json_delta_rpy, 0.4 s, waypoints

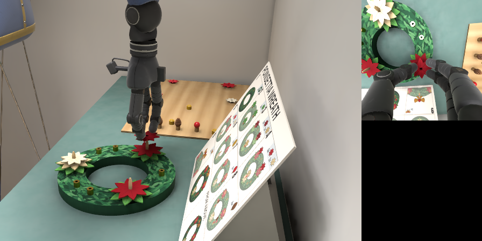R 643 -348 95, 0 0 -100, 17 99 0, 19, tips 0 -22 176, 15 19 177, -15 22 178. Base. Camera 798 -1172 476, -7 92 -40, 99 10 3

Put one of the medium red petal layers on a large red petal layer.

{"arm": {"position": {"x": -0.3, "y": 0.3, "z": -9.6}, "grip": 0.03, "thumb": {"thumb_x": 0.0, "thumb_y": 6.2, "thumb_z": -2.1}, "index": {"index_x": 0.0, "index_y": -2.7, "index_z": -1.2}, "middle": {"middle_x": 0.0, "middle_y": -6.8, "middle_z": -2.0}}}
